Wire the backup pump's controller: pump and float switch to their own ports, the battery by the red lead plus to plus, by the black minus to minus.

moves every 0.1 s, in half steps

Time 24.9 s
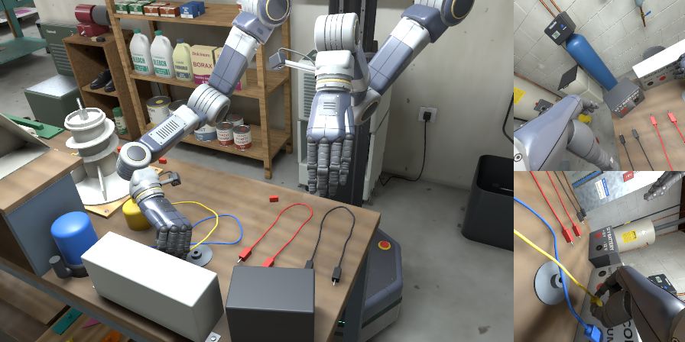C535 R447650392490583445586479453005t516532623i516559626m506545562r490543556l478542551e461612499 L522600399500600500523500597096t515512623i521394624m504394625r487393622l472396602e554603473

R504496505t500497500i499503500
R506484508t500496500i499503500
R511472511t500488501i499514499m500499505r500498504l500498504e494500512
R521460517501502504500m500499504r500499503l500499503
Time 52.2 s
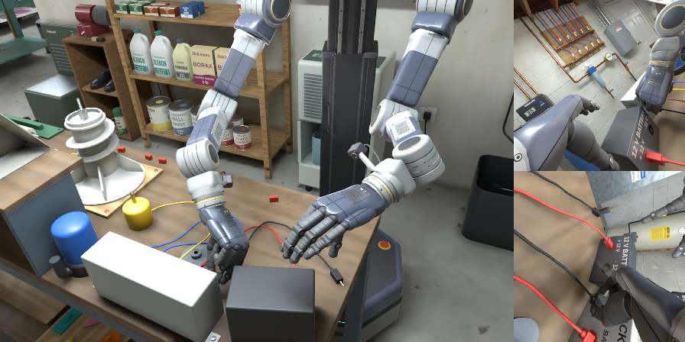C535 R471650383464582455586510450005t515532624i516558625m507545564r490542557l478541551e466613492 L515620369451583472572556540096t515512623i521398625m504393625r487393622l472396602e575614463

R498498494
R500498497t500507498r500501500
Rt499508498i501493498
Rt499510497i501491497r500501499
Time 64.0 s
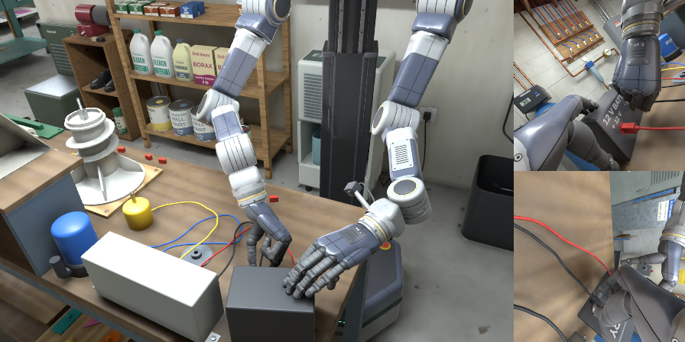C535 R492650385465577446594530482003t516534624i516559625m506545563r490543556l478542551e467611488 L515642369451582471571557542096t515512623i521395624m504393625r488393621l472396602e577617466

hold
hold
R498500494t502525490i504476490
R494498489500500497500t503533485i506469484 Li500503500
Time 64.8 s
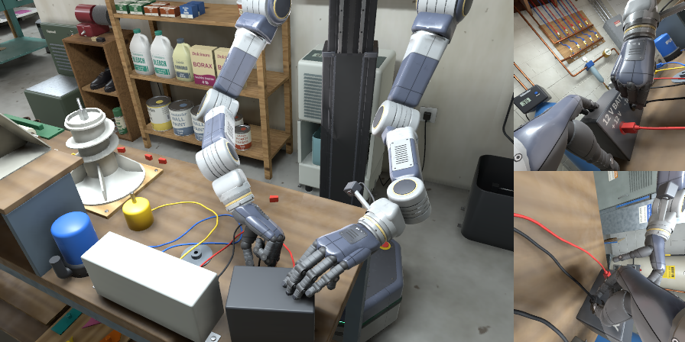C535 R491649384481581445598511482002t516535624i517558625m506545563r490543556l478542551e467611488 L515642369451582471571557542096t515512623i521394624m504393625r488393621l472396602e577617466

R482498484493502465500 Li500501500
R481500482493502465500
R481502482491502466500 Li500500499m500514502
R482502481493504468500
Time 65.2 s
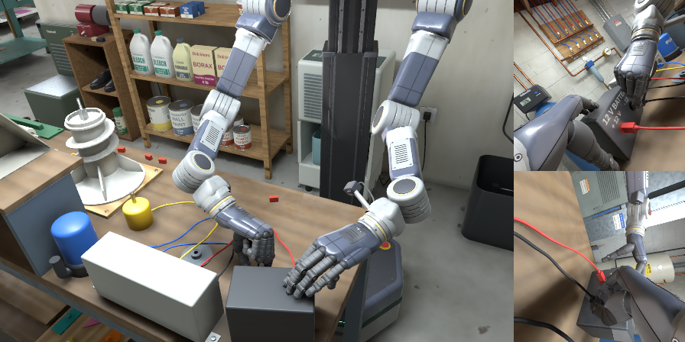C535 R490649383501582443598487483002t517535624i517558625m506545563r490543556l478542551e468613489 L515642369451582471571557542096t515512623i521394624m504393625r488393621l472396602e577617466

R485502481495504481500 Li500499499
Li500499499
R488502481 Lm501515502
Li500498499
R488502481497504502500t503535482i507465480
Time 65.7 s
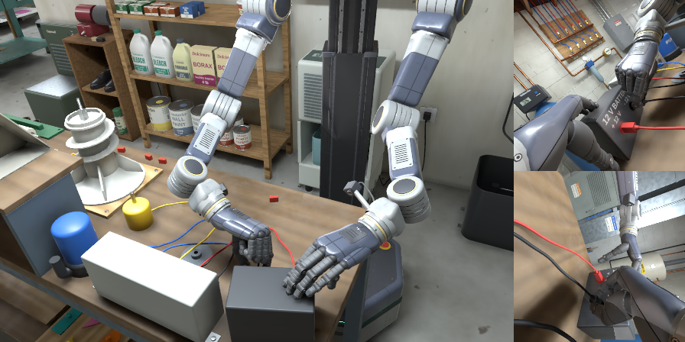C535 R490649383508581442596478483002t517535624i517558625m506545563r490543556l478542551e469613489 L515643369451582471571557542096t515512623i521394624m504392625r488393621l472396602e577617466

R492502481499504516500t503536481i507464479e489490496
R497500480501504530500 L500524503507502492500m501516502
R498500481501504534500 Li500497498
R499500483503504536500
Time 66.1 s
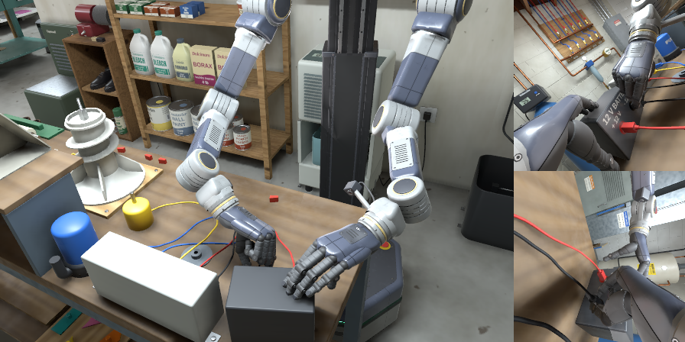C535 R490649382494582443598495482001t517535624i516559625m506545563r490543556l478542551e467611488 L516642369451583471571556542096t515512623i521393624m504392625r488393621l472396602e577617466

R501500484503502536500 Lm500517502
R500498487503502536500
R500498487501502537500 Li500497498
R499498486501502534500
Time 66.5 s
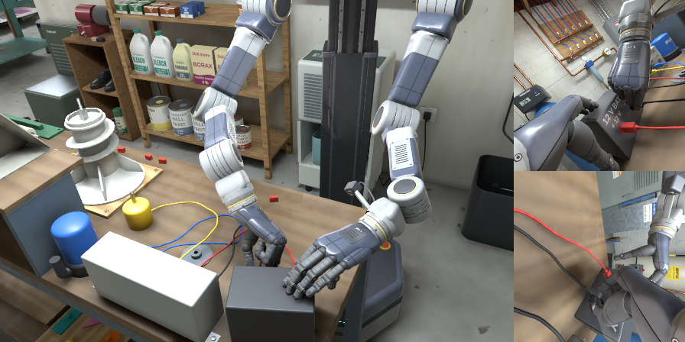C535 R491649382472579446596522483002t519535624i516558625m506545563r490543556l478542551e466609485 L515642369451582471571557542096t515512623i521393624m504392625r488393621l472396602e577617466

R497498487500502523500
Lm500518502
Rt501538480 Li500496498
hold
Rt500529486i505472486 L500522503
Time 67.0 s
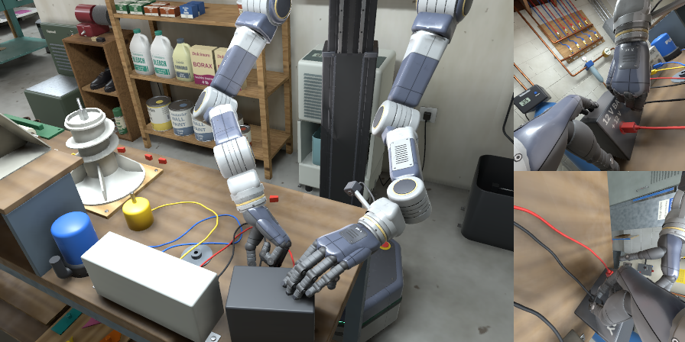C535 R491649382465577447594531483002t519535624i516558625m506545563r490543556l478542551e466608483 L515642369451582471571557542096t515512623i521393623m504393625r488393621l472396602e577617466

R496498495500502500500t500511497i502490497 L500510503
R501500502t500499500i500501500 L500494503m500519502
R501500504500500500500t500498500i499502500 L500472503504500495500
R502498506500500500500t500498500i499503500 L505452506i501500500
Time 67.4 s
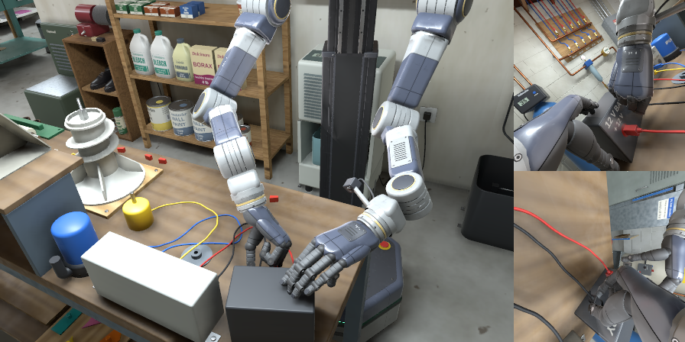C535 R492649382465578447594530483005t519532624i517559625m506545563r490543556l478542551e466608484 L515641369453584472572555542096t515512623i521393624m504399626r488393621l472396602e577617466

R502486509t500497500i499504500 L513436510500500500500i500501500m500506500
R503470513499502498500t498487500i499513500m500498503r500498504l500499501 L520428512m500489499
R503450523498508494500t497481500i499520501m500499507r500499504l501498505 L530436519m500484499
R500438536497514487500m500499505r500498507l500499504e486504524 L542448525500500503500i500497499m500486499
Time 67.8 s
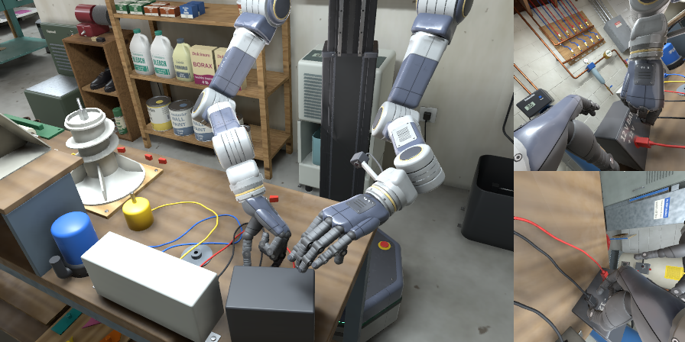C535 R492643385466578448594528480023t517521625i515573625m506543566r490542559l478540553e465609486 L519626371453584472572555542096t515512623i521398625m504401626r488393621l472396602e577617467

R488438560496520482500t498491500i500509500m500500506r500500504l500499503 L553460529m500493499
R480444582496524478500m500500505r500501503l500500502 L557470531
R476450592494526476500m500500505r500500502 L552480531498500501500
R474452594493524478500r500500502l501500502 L544486527e509508515
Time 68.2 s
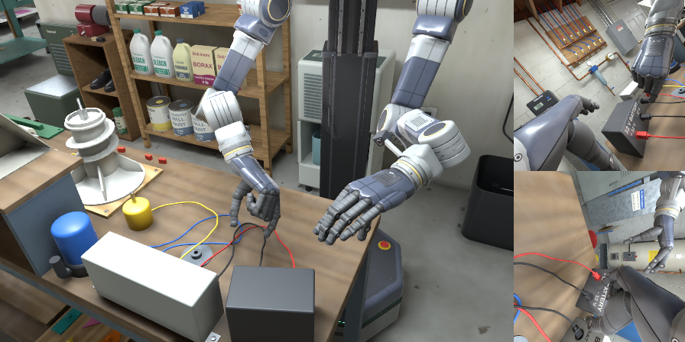C535 R488630401470581450592512463036t515511625i515582626m506543573r490542563l478540557e466616501 L531619378452583471571556542096t515512623i521396625m504394626r488393621l472396602e582621471

R478458583492522481500 L535490519
R483466569493518485500r500499501l500500502 L521494511
R487476551r500499501l500500502 L512498506
R491486535
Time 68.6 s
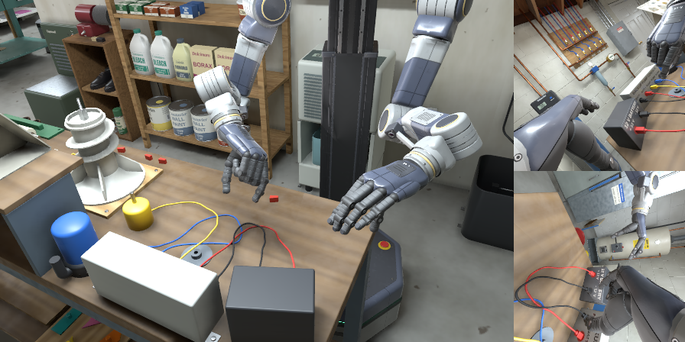C535 R484623416472582449587499452036t515511625i515582625m506543574r490541565l478540559e474623515 L536617381452583471571556542096t515512623i521396625m504394625r488393621l472396602e583622473

R496494518502500499500r500500501
R499498506
hold
hold
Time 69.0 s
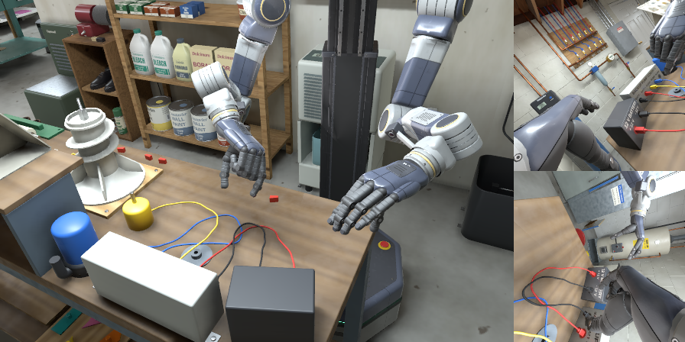C535 R483622418473582450587499452036t515511625i515582625m506543574r490540566l478540560e475623515 L536617381452583471571556542096t515512623i521396625m504394625r488393621l472396602e583622473

hold
hold
R502498503
hold
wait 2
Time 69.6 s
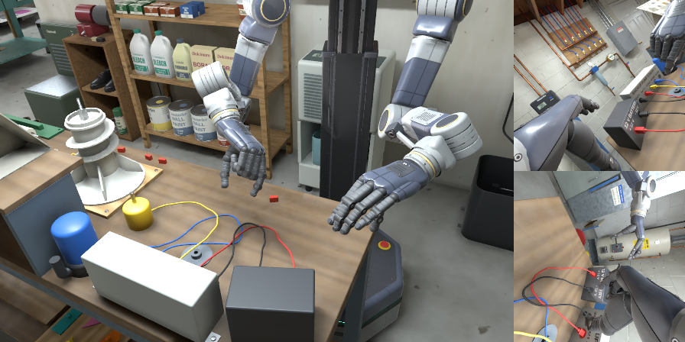C535 R483622419473582450587499452036t515511625i515582625m506543574r490540566l478540560e475623515 L536617381452583471571556542096t515512623i521396625m504394625r488393621l472396602e583622473

hold
hold
hold
hold
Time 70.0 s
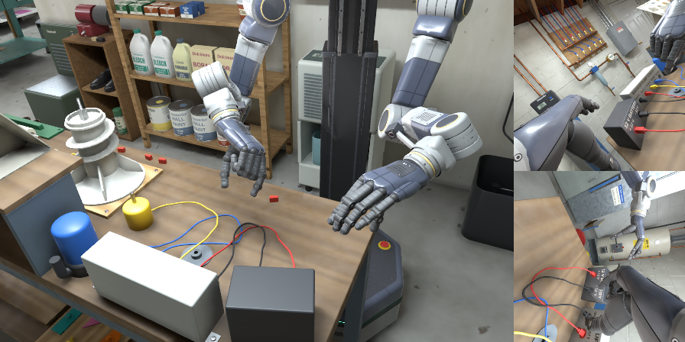C535 R483622419473582450587499452036t515511625i515582625m506543574r490540566l478540560e475623515 L536617381452583471571556542096t515512623i521396625m504394625r488393621l472396602e583622473

hold
hold
hold
hold
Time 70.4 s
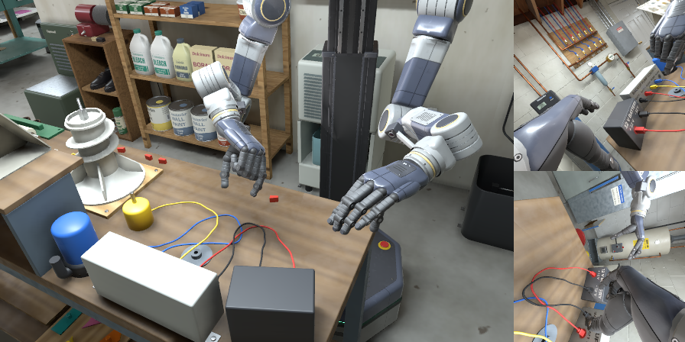C535 R483622419473582450587499452036t515511625i515582625m506543574r490540566l478540560e475623515 L536617381452583471571556542096t515512623i521396625m504394625r488393621l472396602e583622473

done
